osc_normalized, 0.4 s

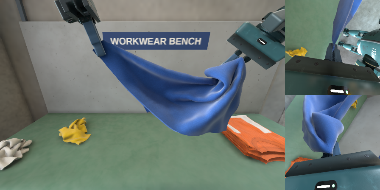R 453 -227 1269, 40 45 -80, 42 68 60, 5. L 425 106 1333, 4 -29 -95, -99 -15 0, 3. Base. Head 0 20. Camera 123 0 1325, 94 0 -34, 0 -100 0

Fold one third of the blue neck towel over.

[-0.004, -0.003, -0.165, -0.047, 0.110, -0.038, 1.00, 0.008, -0.008, 0.062, 0.175, 0.030, -0.020, 1.00, 0.000, 0.000, 0.000, 0.000, 0.000]
